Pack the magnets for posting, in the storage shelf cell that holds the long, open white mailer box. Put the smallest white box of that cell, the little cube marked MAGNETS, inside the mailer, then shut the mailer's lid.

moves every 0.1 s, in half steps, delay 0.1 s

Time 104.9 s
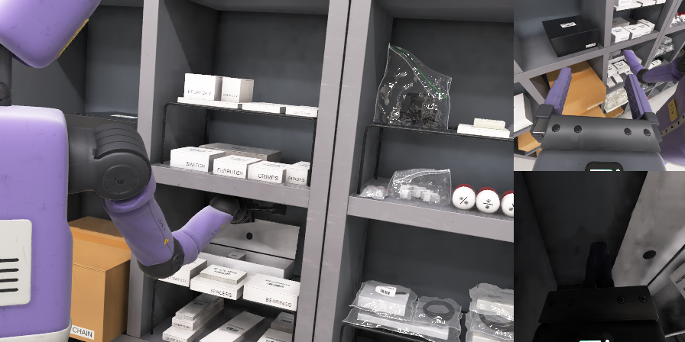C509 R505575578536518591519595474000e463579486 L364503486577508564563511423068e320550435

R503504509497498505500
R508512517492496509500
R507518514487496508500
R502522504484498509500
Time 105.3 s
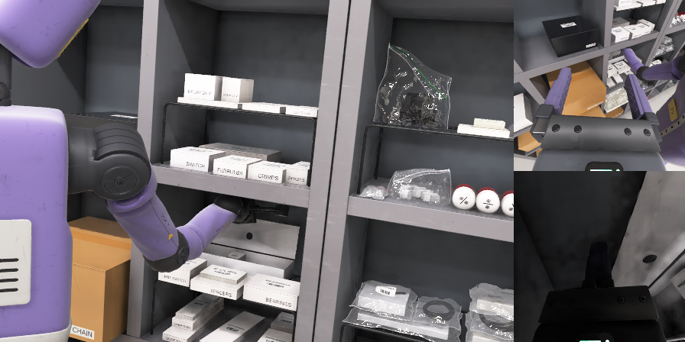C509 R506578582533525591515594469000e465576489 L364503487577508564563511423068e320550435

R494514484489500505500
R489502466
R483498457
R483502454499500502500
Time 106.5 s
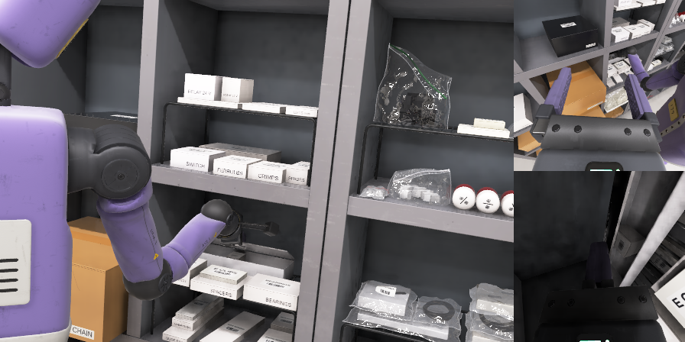C509 R498593562529551581506583445000e459586476 L364503486577508564563511423068e320550435

R500534493491500503500
R499524494
R499512497497500501500
hold
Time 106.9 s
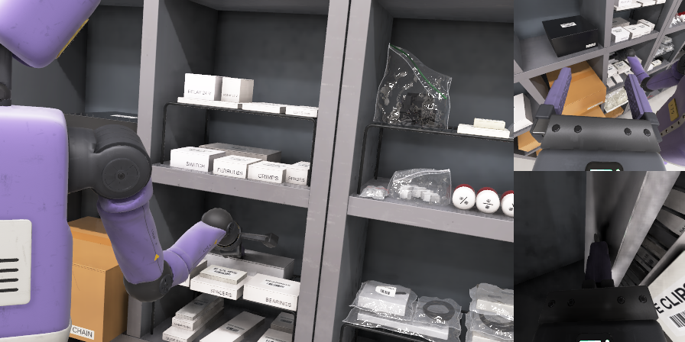C509 R498599561528555578505581441000e460586476 L364503486577508564563511423068e321550435

hold
hold
R499478494507498497500
R497456483513498492517
R492456451510496485500e487518459
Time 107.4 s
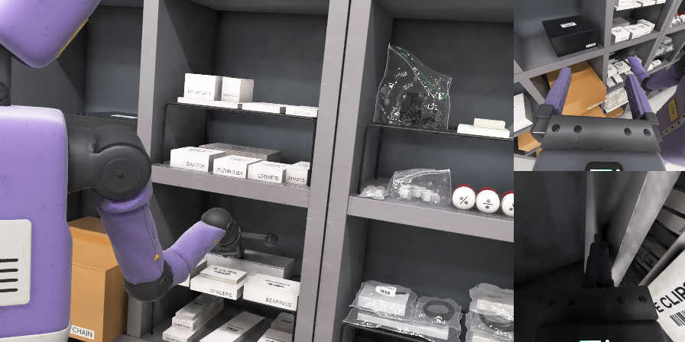C509 R498596561529552580507582444000e459587474 L364503487577508564563511423068e321550435

R486466418506492477540e485526429
R483472401504490473540e489524413
R483474404501490474540
R486478425501492481534
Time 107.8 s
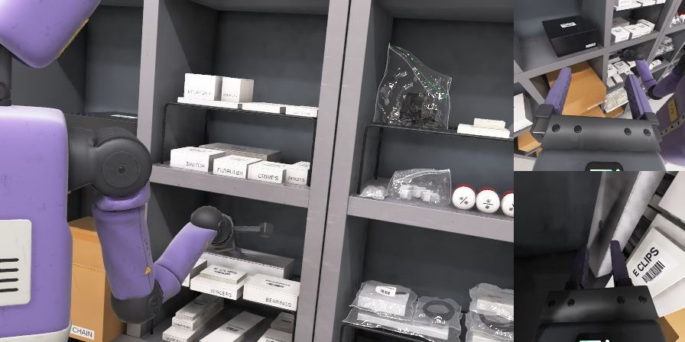C509 R495588543532544584524582448041e457592455 L364503486577508564563511423068e321550435

R492486448502494487500
R496494473
R500498490499500497500
R501498498
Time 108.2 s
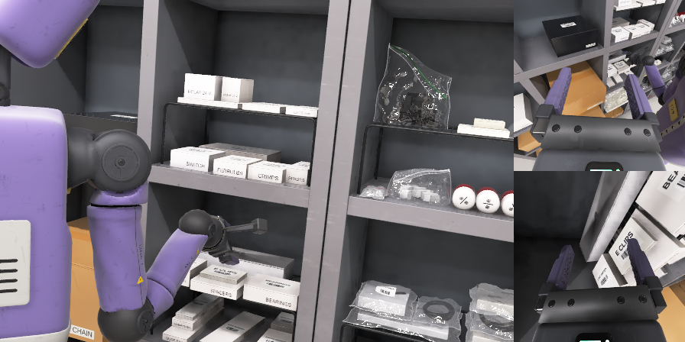C509 R493586534533541585533580449067e457592448 L364503486577508564563511423068e321550435

hold
hold
hold
hold
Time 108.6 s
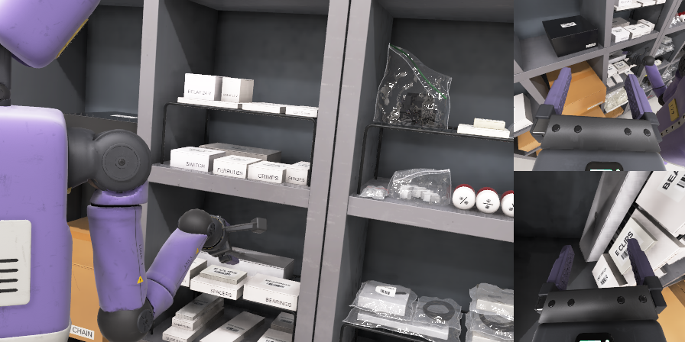C509 R493586534533541585533579449067e457592448 L364503486577508564563511423068e321550435

hold
hold
hold
hold
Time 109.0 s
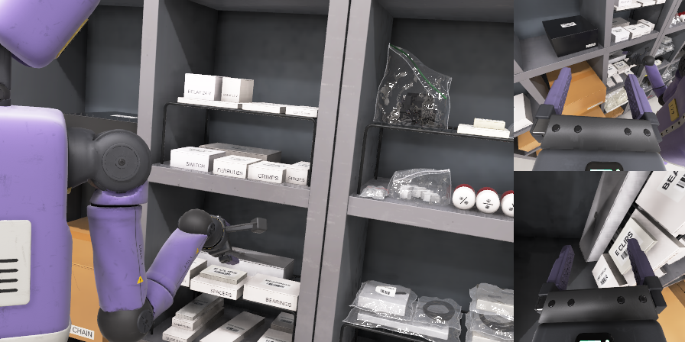C509 R493586534533541585533579449067e457592448 L364503486577508564563511423068e321550435

hold
hold
hold
hold
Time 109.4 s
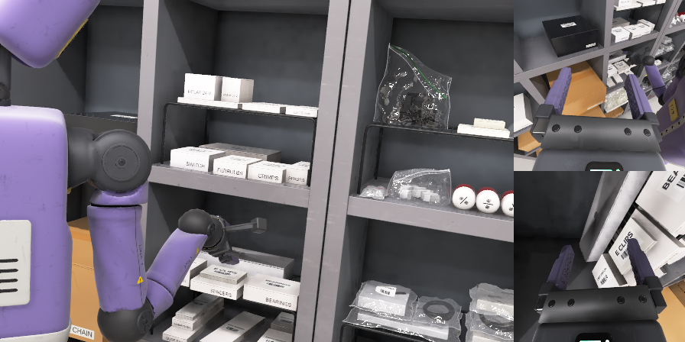C509 R493586534533541585533579449067e457592448 L364503486577508564563511423068e321550435

done
